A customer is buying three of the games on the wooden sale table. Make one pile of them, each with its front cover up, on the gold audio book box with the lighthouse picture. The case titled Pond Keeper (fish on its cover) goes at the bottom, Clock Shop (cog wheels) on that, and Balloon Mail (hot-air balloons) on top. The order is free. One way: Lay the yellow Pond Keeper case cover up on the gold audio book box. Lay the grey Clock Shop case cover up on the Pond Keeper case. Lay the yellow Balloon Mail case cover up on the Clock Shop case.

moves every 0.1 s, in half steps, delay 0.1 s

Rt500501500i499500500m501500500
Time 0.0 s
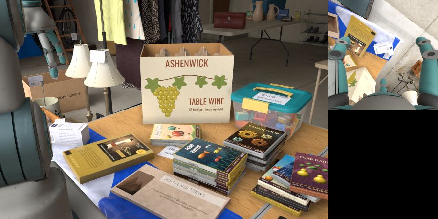C523 R404560484500600500436500577184t500394679i591553679m409553679e428473381

R512502496t500503501i497498501m503498501
R532508491t500506502i492495503m508495503
R557514484500498500500t500502501i498499501m502499501
R575520479500496500500t500504501i495497502m505497502
R587522475500496500500t500497498i504502498m496502498
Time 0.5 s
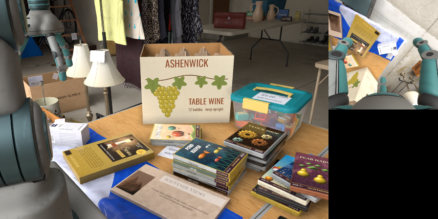C523 R412562482500600500435500576181t500399680i586550681m414550681e431472379

R595524471500496500500
R597524471500494500500
R597526471500494498500t500499500
R597526471500496498500
R597526471500496498500
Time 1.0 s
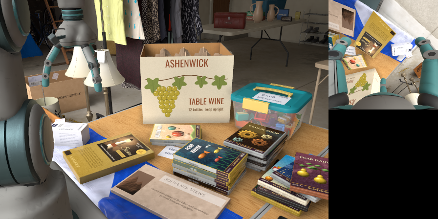C523 R439569474499600500432499573184t500396679i590552679m410552679e439469371

R597526471498496498500
R597524473498494498500
R597524473500494498500
R597526471500496498500
R597528471500496498500
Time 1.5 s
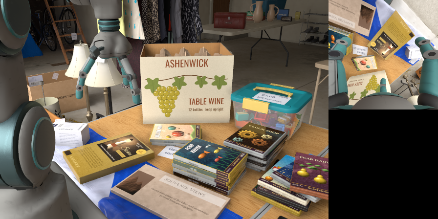C523 R466576466499600500428499570184t500396679i590552679m410552679e444468368

R597528473500496498500
R597528471500496498500
R597528471500494498500
R595530471500494498500
R595532473500496498500
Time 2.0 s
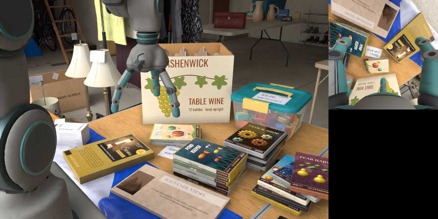C523 R493584458499600500425499566184t500396679i590552679m410552679e451469370

R595532473500496498500
R595534473498496498500
R593536475500496498500
R591542473500494498500
R589544475
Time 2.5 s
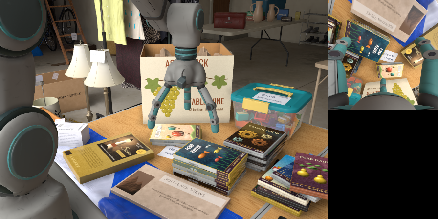C523 R519594451499600500422499563184t500396679i590552679m410552679e460473376

R585548477500496498500
R571548480500496498500
R553546486500496498500
R534540491
R518534495
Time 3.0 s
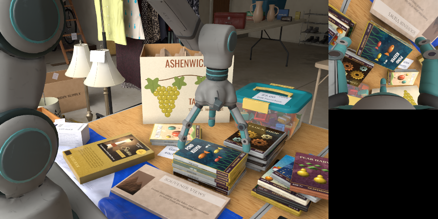C523 R538607446499600500419499559184t500396679i590552679m410552679e472480383

R508522498
R502508500
R500502500500500498500
hold
hold
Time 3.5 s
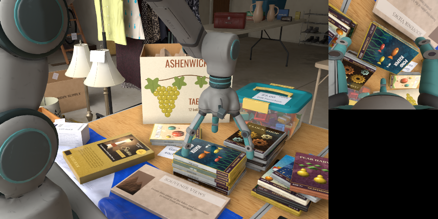C523 R540611445500600500419500559184t500396679i590552679m410552679e474482384

R498502500t500501500i499500500m501500500
R498516500t500506500i496498500m504498500
R498532500500502500500t500505500
R498538500t500504500i496498500m504498500
R498534500t500502500i497498500m503498500
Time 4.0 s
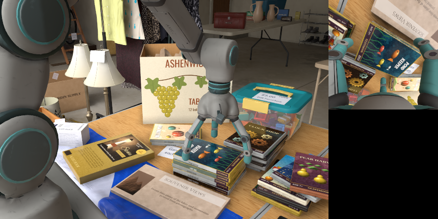C523 R539616445500600500420500560178t500401679i586550679m414550679e475483386

R500526500t500500501i497498501m503498501
R500518500t500504501i493496502m507496502
R500508500t500499500i499499500m501499500
Rt500503501i496498501m504498501
Rt500500499i501501499m499501499
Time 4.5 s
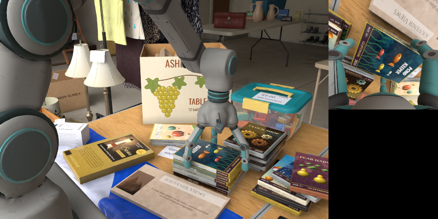C523 R539621445500600500420500560168t500404680i580546680m420546680e476486388

R500498500t500505500i496498500m504498500
Rt500499499i504502499m496502499
Rt500498499i504502499m496502499
hold
Rt500506499i498499499m502499499
Rt500507500
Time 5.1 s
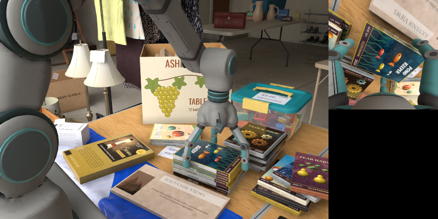C523 R539621445500600500420500560171t500404679i582548679m417548679e476486388

Ri497498500m504498500
Rt500502500i496498500m504498500
Ri496498500m504498500
Rt500501500i496498500m504498500
Rt500502500i496498500m504497500
Rt500503500i500499500m499500500
Rt500500501i498499501m503498501
Rt500503501i493496501m508496501
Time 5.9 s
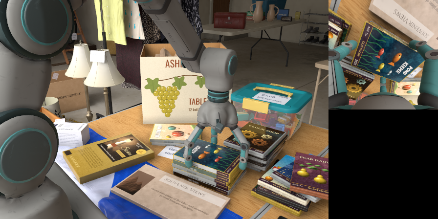C523 R539621445500600500420500560156t500413679i576544679m423544679e476486388

Rt500507501i488494501m513493501
Rt500508501i488493502m513493502
R496500496
R488500492
R484488491i488495501m512495501
R488468496i488496501
R480458505500506500500
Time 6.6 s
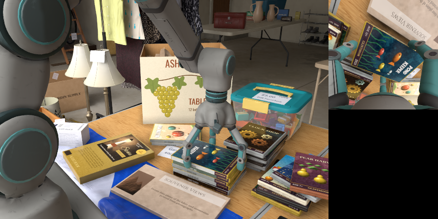C523 R537620444500600500420500560152t500413679i575542680m425542679e475484386

R458466513500518500500
R441480516500528500500
R441488518500532500500
R443492516500536502500
R443494516500536502500
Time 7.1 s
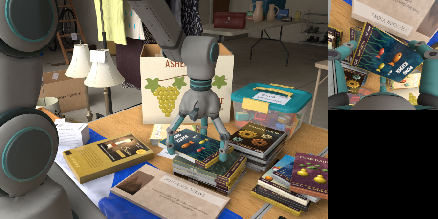C523 R526613447501600500433501574152t500414680i574542680m425542679e467479383

R443496516500536502500
R443496518500536500500
R443496516500536500500
R443498516500536502500
R443498516502536502500
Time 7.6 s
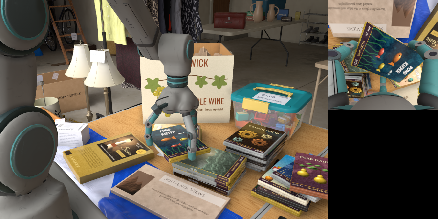C523 R510612451501600500462501593152t500414680i574542680m425542679e460477382

R443498516502536500500
R445498516500536500500
R443498516500538502500
R443500516500538502500
R443500516500536502500
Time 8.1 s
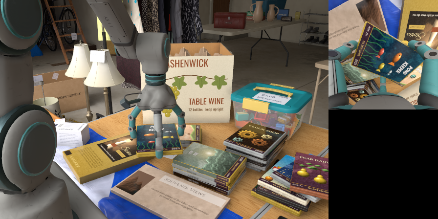C523 R494612456501600500497500600152t500414680i574542680m425542679e455476381

R443500516500536502500
R443500516502536500500
R443500516502536500500
R445500516500536502500
R445502516500536502500
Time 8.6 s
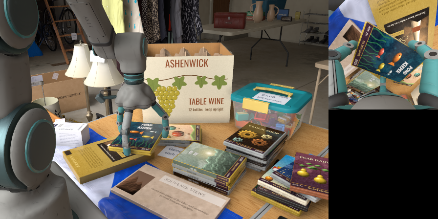C523 R478612460501600500532500595152t500414680i574542680m425542679e449475381

R443504516500536500500
R443506516500536500500
R443506516502536502500
R445508516502536502500
R445512516500536500500
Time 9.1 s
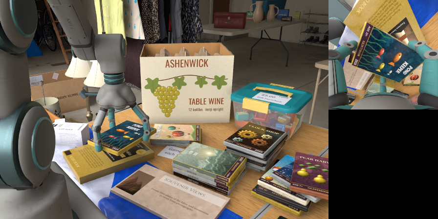C523 R463613465500600500563500578152t500414680i574542680m425542679e444476383

R447518516500534500500
R449524514502532502500
R460528511502522502500
R476530507500510500500
R488522504500504500500
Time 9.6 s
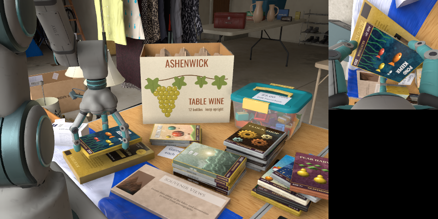C523 R449619469500600500583500555152t500414680i574542680m425542679e440479388

hold
R500500500i488496501m513496502
hold
hold
hold
R504510498
